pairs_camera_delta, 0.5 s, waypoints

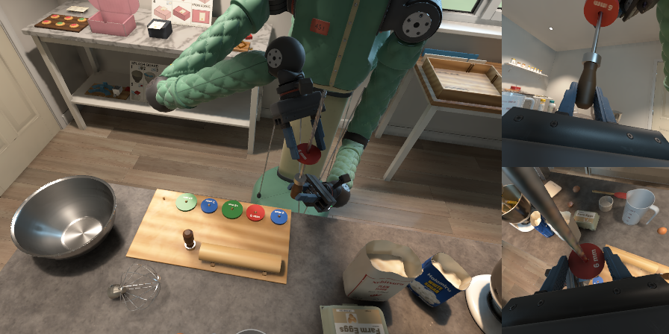R 131 -40 657, 27 95 14, -89 30 -33, 61. L 123 67 778, -72 -9 -69, -46 -68 57, 28. Camera 824, 5 -66 -75

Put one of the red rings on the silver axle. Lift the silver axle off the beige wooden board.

R: position x=-4 y=+53 z=+62 rotation rx=+0.1 ry=+0.0 rz=-0.1 grip=+21 | L: position x=+0 y=+0 z=+0 rotation rx=+0.0 ry=+0.0 rz=+0.1 grip=-28
